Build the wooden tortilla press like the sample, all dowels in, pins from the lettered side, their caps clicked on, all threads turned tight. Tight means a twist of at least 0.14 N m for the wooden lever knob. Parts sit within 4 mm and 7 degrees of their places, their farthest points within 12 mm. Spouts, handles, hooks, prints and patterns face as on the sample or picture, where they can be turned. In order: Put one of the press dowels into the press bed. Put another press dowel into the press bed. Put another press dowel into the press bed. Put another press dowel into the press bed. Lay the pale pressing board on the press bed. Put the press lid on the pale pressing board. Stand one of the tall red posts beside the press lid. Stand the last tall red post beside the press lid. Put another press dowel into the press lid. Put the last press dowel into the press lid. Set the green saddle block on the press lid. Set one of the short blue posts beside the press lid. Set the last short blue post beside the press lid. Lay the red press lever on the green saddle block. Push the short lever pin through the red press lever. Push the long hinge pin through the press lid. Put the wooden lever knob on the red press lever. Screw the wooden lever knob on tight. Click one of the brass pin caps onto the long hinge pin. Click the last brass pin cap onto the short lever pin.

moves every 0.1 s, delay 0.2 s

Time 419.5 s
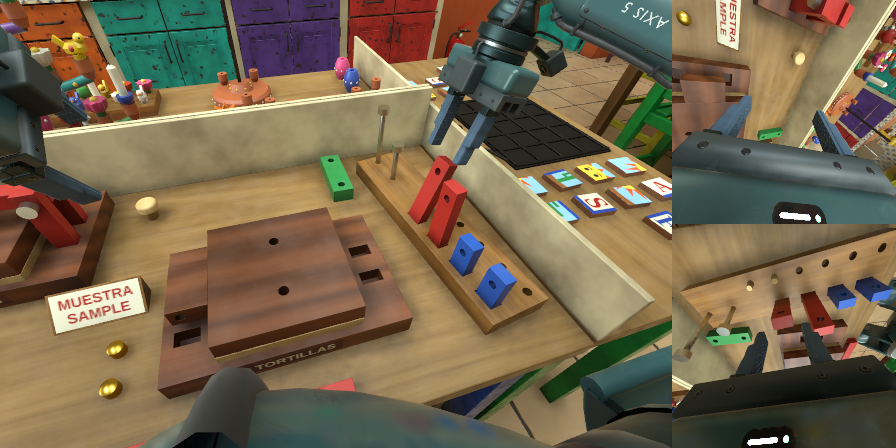C545 R542566355474596489538500407048e607534310 L433551328496586551470450581086e378506251 E484546

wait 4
R500509499
R500518499501500500500
R500521499
R500520500
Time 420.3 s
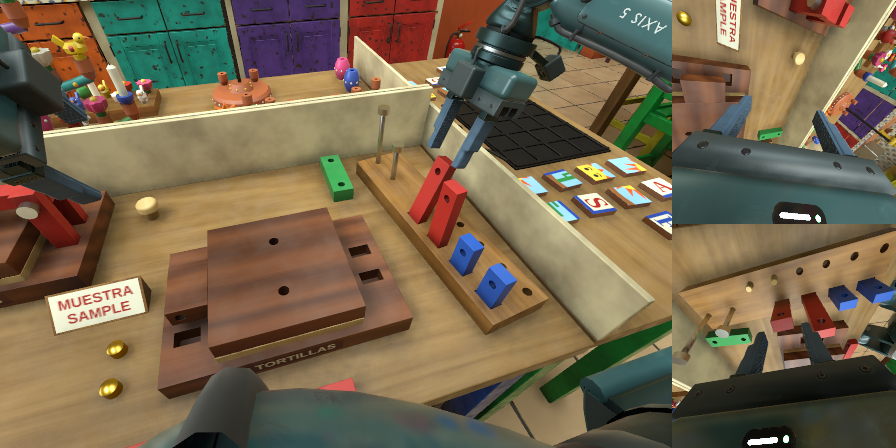C545 R542569355474596490538500407048e608536310 L433551328496586551470450581086e378506251 E484546

R500515500
R501509500500500500460
R500504500500500500460
R500501500500500500460
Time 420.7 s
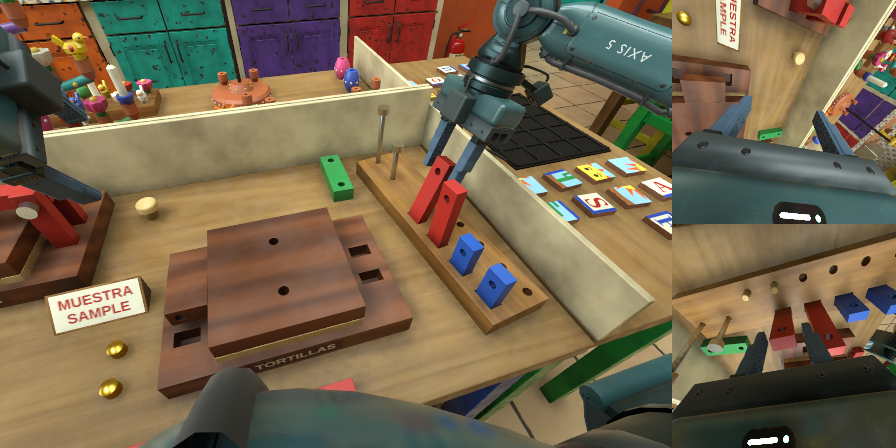C546 R542576355474596490538500407048e608537309 L433551328496586551470450581086e378506251 E484546

R500500500500500500464
hold
hold
R500498500
